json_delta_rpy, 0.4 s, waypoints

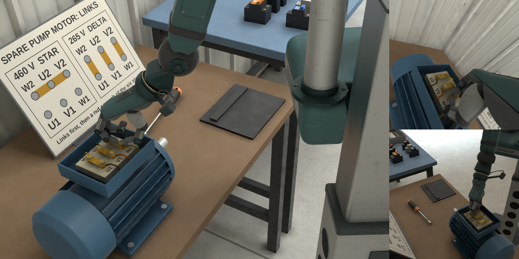R 40 542 205, -6 10 -99, 8 99 10, 3, tips 20 34 106, 18 60 108, 7 44 72. Base. Camera -720 336 868, 77 5 -64, 1 -100 -6

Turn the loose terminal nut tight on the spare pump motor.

{"arm": {"position": {"x": 0.1, "y": 0.3, "z": -0.2}, "rotation": {"roll": 0.0, "pitch": 0.0, "yaw": -0.1}, "grip": 0.00, "thumb": {"thumb_x": -11.0, "thumb_y": 2.4, "thumb_z": 0.0}, "index": {"index_x": 9.4, "index_y": -4.9, "index_z": -0.4}, "middle": {"middle_x": 0.0, "middle_y": 0.0, "middle_z": -0.8}}}
